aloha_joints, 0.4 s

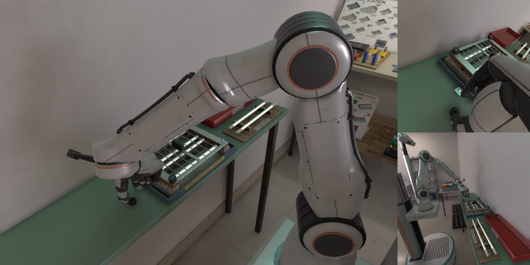R joints -29 10 121 -66 63 114, 563 120 918, 19 8 -98, 39 -92 -1, 26, tips 21 33 177, 21 100 178, 9 62 106, -14 57 94, -30 55 84. Torso joints 477. Base. Camera 2 470 1570, 53 -62 -58, -77 -64 -2
[-0.504, 0.177, 2.103, -1.155, 1.101, 1.997, 0.19, 0.021, 0.033, 0.177, 0.021, 0.100, 0.178, 0.009, 0.062, 0.106, -0.014, 0.057, 0.094, -0.030, 0.055, 0.084, 0.477, 0.000, 0.000, 0.000]

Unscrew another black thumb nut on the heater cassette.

[-0.400, 0.093, 2.076, -1.123, 1.120, 1.818, 0.18, 0.021, 0.035, 0.177, 0.021, 0.099, 0.178, 0.009, 0.062, 0.106, -0.014, 0.058, 0.093, -0.030, 0.055, 0.084, 0.477, 0.000, 0.000, 0.000]
